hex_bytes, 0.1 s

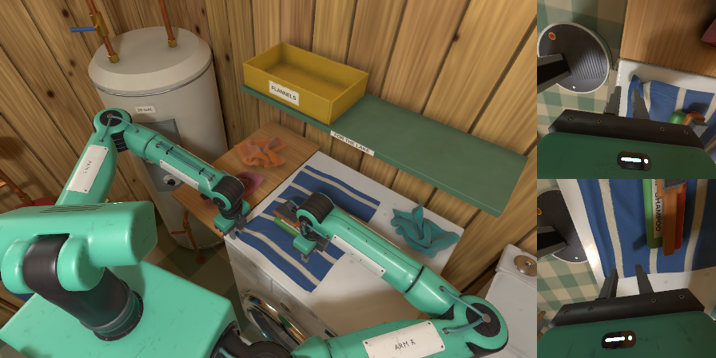R 96 817 429, 0 100 -1, 65 0 76, 32. L -130 852 524, 0 100 1, 65 0 76, 20. Base. Camera 899, -2 75 66, 100 3 0

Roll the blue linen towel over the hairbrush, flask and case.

78A74A87C800800800BDE7F583A7F5800800800BE8800800800
